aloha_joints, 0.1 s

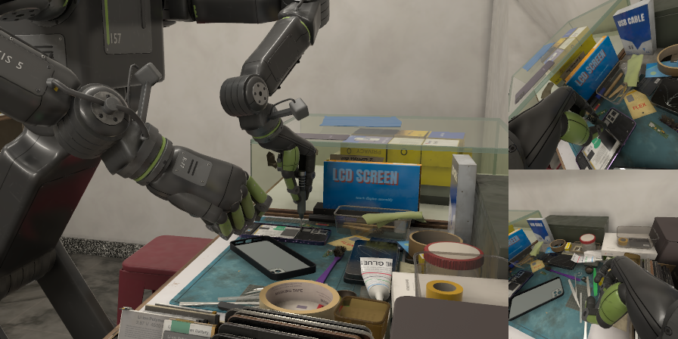R joints 106 86 -146 124 32 -6 91, 370 -243 135, 0 65 -76, 100 0 0, 16, tips 17 25 107, 17 69 108, 6 44 74, -10 40 66, -21 39 59. L joints 90 8 -125 110 -114 97 -6, 385 93 85, 10 2 -100, -44 -90 -6, 1, tips 17 -34 124, 16 -56 126, 6 -45 62, -10 -44 55, -20 -38 54. Torso joints 449. Base. Camera 609 -901 349, -29 93 -21, 95 30 -1
[1.567, 0.131, -2.184, 1.919, -1.983, 1.685, -0.100, 0.02, 0.017, -0.034, 0.124, 0.016, -0.056, 0.126, 0.006, -0.045, 0.062, -0.010, -0.044, 0.055, -0.020, -0.038, 0.054, 1.855, 1.495, -2.545, 2.160, 0.556, -0.101, 1.592, 0.17, 0.017, 0.025, 0.107, 0.017, 0.069, 0.108, 0.006, 0.044, 0.074, -0.010, 0.040, 0.066, -0.021, 0.039, 0.059, 0.449, 0.000, 0.000, 0.000]

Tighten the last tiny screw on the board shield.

[1.550, 0.180, -2.199, 1.999, -2.149, 1.672, -0.224, 0.00, 0.018, -0.052, 0.118, 0.020, -0.036, 0.118, 0.006, -0.045, 0.062, -0.010, -0.044, 0.055, -0.020, -0.038, 0.055, 1.837, 1.494, -2.529, 2.158, 0.542, -0.101, 1.606, 0.17, 0.017, 0.025, 0.107, 0.017, 0.069, 0.108, 0.006, 0.044, 0.073, -0.010, 0.040, 0.066, -0.021, 0.040, 0.059, 0.450, 0.000, 0.000, 0.000]
